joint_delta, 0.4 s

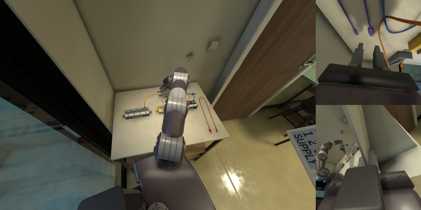R joints 41 20 21 90 -109 -93 77, 468 -264 335, 43 88 -22, 72 -48 -49, 7. L joints 58 68 7 47 143 -72 -61, 230 706 70, -56 19 -80, -33 -95 1, 28. Torso joints 710. Base. Head 70 52. Camera -32 72 739, 21 58 -79, 94 -34 0

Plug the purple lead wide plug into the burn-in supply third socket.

R501502502501505495494493 L500589471425497479495497 B500500500 E500500
